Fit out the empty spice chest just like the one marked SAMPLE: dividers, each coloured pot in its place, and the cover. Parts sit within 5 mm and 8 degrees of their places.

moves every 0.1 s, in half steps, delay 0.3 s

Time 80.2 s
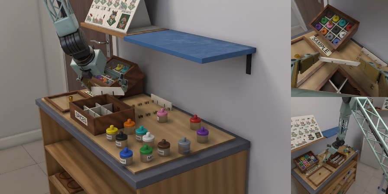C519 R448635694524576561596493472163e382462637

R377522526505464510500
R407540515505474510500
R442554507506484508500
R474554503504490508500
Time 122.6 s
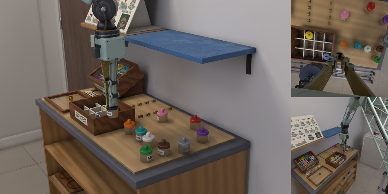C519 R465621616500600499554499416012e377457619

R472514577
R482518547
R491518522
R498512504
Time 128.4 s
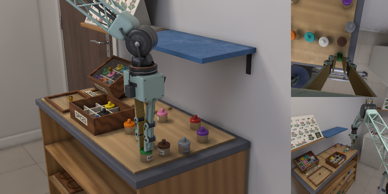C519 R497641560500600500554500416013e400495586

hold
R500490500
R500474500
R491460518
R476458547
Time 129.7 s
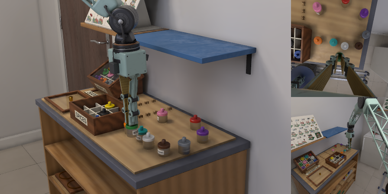C519 R482627589502600499554498416012e387469605

R440480613
R440482613
R440486613
R440490613
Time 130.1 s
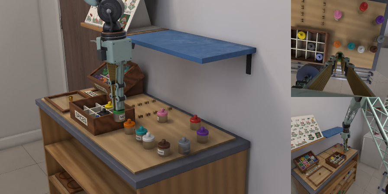C519 R471622609502600499554499416012e380460615

R440494613
R440494613
R440498613
R442504613
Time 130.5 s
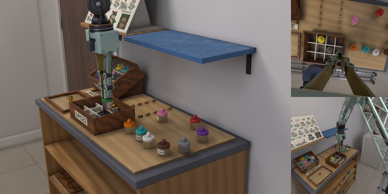C519 R459619632501600499554499416012e373452628

R447508603
R456512584502500502500
R471514555
R489514525
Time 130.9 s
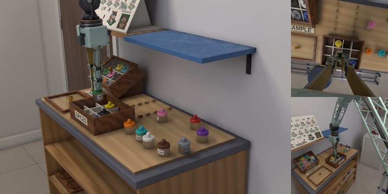C519 R446619656501600499554499416012e366448642

R500510506
R502506498
hold
hold
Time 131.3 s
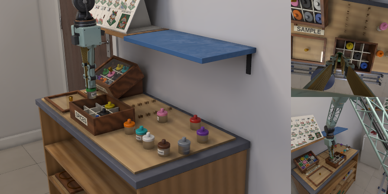C519 R439621669501600499554499416012e364447650

hold
R500524500
R500550500
R502570500
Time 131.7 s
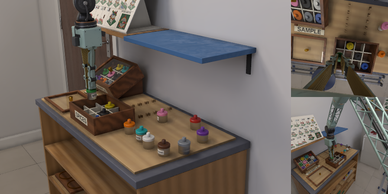C519 R439622668500600500554500416012e364448649

R498570498
R500556500
R498538500500500498510
R498516500500500500508
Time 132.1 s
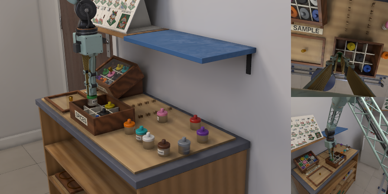C519 R439630668499600500554500416012e370453650

hold
hold
hold
hold
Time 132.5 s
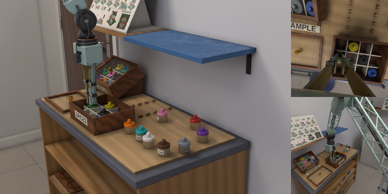C519 R439639668500600500554500416017e374458651

hold
hold
R500476502
R504454496
R524454467
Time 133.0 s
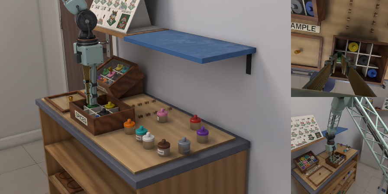C519 R439639668500600500554500416020e375458651

R549476432
R569494407
R575494396500500502511
R578498390
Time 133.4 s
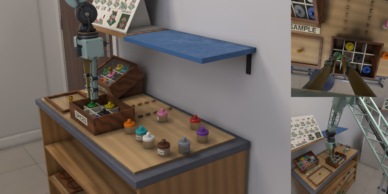C519 R442632664500600500554500416021e371454649

R580500390
R578500390
R580502390498502498500
R580506388
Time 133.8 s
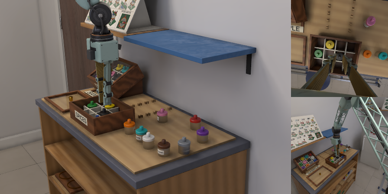C519 R458631643498600501554502416032e379459636

R580508390
R578508390
R580508390
R580510390
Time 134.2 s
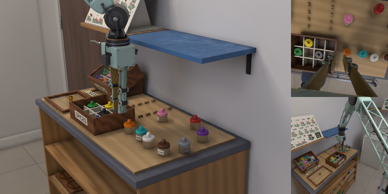C519 R474631620497600502553503415032e387468622

R577512394496498494500
R565514409
R550514430496500494500
R530514461
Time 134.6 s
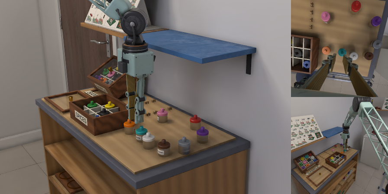C519 R491633597497600502553503416032e395480609

R513512485
R502506500
hold
hold
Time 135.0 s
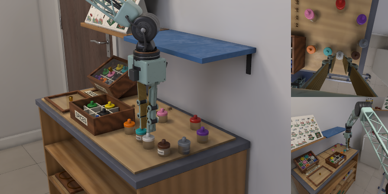C519 R500636585499600501554502416032e401490600

hold
R500516500
R500530500
R500530500
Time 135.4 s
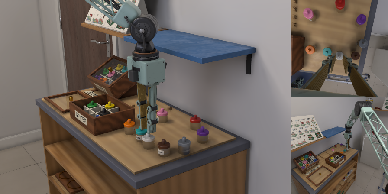C519 R499636585500600500554500416032e400489601

R500516500500500500468
R500506500
hold
hold
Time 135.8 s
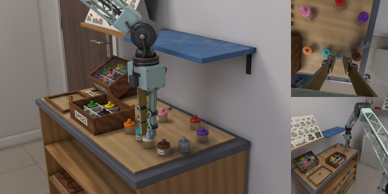C519 R499641585500600500554500416032e402492600

hold
hold
R500496500
R500482500
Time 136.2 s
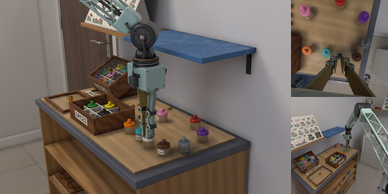C519 R499641585500600500554500416013e402492600

R498464502
R485440511
R471426527500500502500
R449420550500500504500
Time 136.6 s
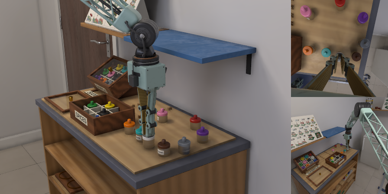C519 R499638585500600500554500416012e401490601

R434428569
R426442582
R425454592
R427470598
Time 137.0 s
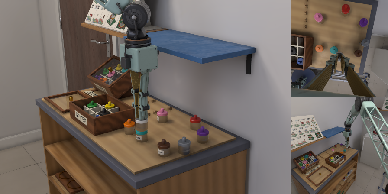C519 R492624592500600500554499416012e394479604

R429482603
R429496605
R433510603502500502500
R446524583
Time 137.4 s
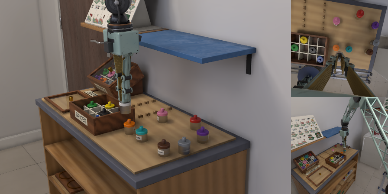C519 R475616614500600499554499416012e380460618

R459532560
R478528531
R494520510504500502500
R500508500
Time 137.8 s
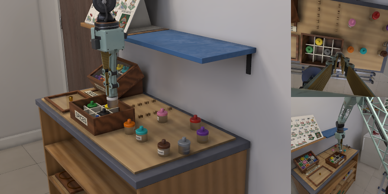C519 R464618630501600498554498416012e376455627

hold
hold
hold
R498524500
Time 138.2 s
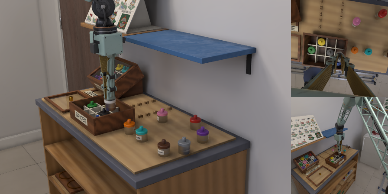C519 R462622633500600500554500416012e377456628

R498548500
R500570500
R500570500
R500558500
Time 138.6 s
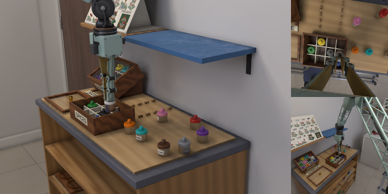C519 R462625633500600500554500416012e377457628

R500538500500500498510
R500516500500500498508
hold
hold
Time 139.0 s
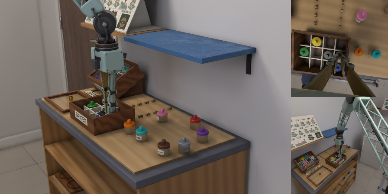C519 R462639633499600500554500416012e385465629

hold
hold
R500476498
R504454496
R521446481
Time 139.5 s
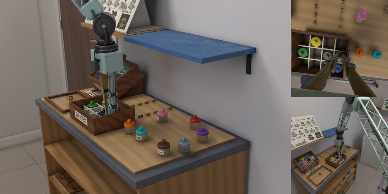C519 R462639633500600500554500416020e385465629

R546462464
R567492447
R577512440500500500511
R569528447
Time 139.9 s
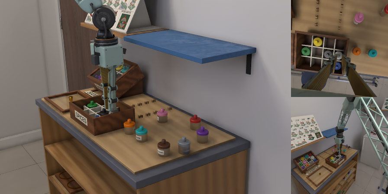C519 R464632631501600500554500416021e382462628

R550530460
R527524479
R510516493
R500508500
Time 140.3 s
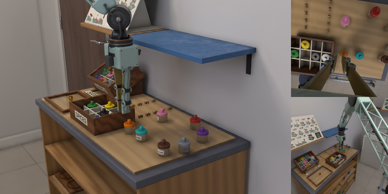C519 R479633619499600501554501416027e391473620

hold
R500502500
hold
R500502500
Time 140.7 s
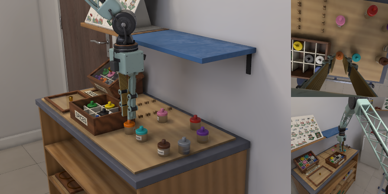C519 R481636618500600500554500416032e392474620

R500516500
R500528500
R500528500
R500516500500500500468
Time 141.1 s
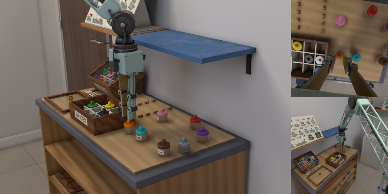C519 R481636618500600500554500416032e392474620

hold
hold
R500500500
hold
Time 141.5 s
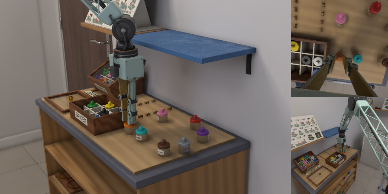C519 R481641618500600500554500416032e394477620

hold
R500498500
R500482500
R498462500
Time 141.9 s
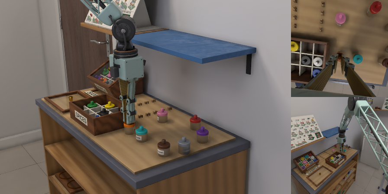C519 R481641618500600500554500416012e394477620

R492436504
R482422509498500500500
R457416524496500500500
R434418539494500498500
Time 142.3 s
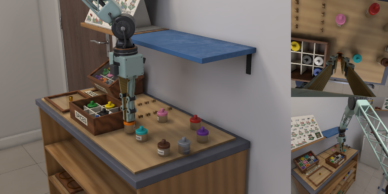C519 R481638618500600500554500416012e392475620

R417438554494500498500
R407460563
R402486569
R402498571504500508500
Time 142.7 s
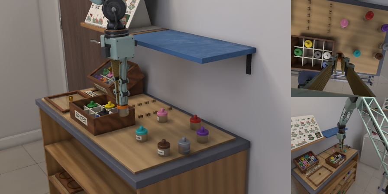C519 R471619624504600497554496416012e376456626

R402510571506500508500
R404518569506500508500
R421522558506500506500
R440522543506500506500
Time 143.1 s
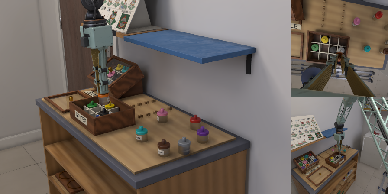C519 R453616636504600496554494416012e367448632

R467520520
R488514507
R500508500
R502504500
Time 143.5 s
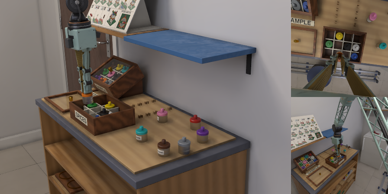C519 R437620648502600498554498416012e361444638

hold
hold
hold
hold
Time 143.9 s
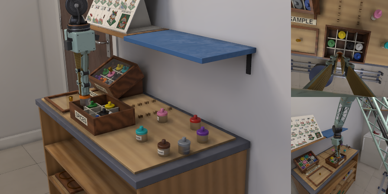C519 R435622649500600500554500416012e363445638

R500524500
R498550500
R500572500
R500570500
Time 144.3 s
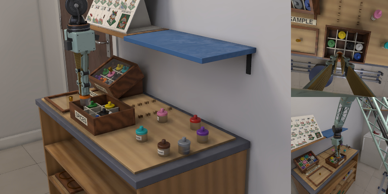C519 R435622649500600500554500416012e363445638

R500556500
R500536500500500500510
R500514500500500498508
R500506500
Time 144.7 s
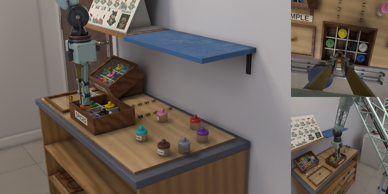C519 R435634649500600500554500416012e371452639

hold
hold
hold
hold
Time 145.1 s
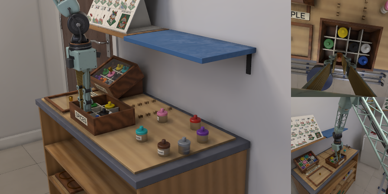C519 R435639649500600500554500416021e374454640

hold
R500474500
R506452494
R531454472
R565480447502500498500
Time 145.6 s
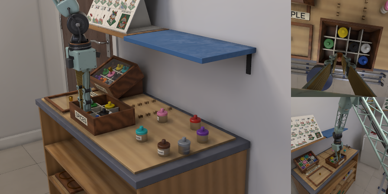C519 R435639649500600500554500416021e374454640

R590496424
R599494413504500498512
R607494411502500494500
R605498411502500494500
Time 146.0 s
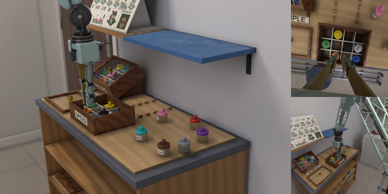C519 R441632644501600500554500416021e371452635

R605502411500500492500
R607510409501500490500
R605512411503500490500
R602514415503500490500
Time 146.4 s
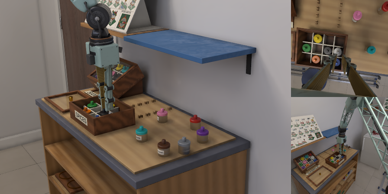C519 R462630626501600503554502416029e380460623

R588516426501502490500
R569516443499502490500
R538514468498500492500
R515512487
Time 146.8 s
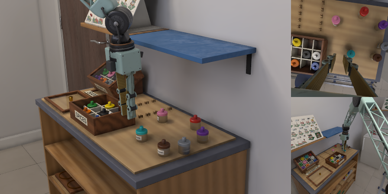C519 R484632608504600506554503416033e390472611

R502510500
R500504502
hold
hold
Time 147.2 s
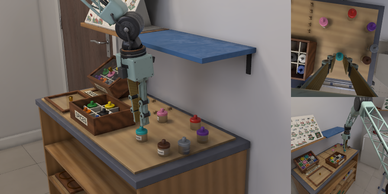C519 R493635600507600507554502416033e394479606

R500516500
R500530500
R500530500
R500516500
